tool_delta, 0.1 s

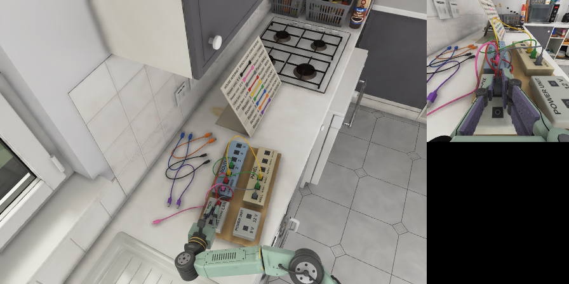R -65 1109 532, 31 30 90, 94 0 -33, 13. Base. Camera 1197, -5 79 61, 100 6 0

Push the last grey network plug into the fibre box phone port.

R487499505500496499487 B500500500
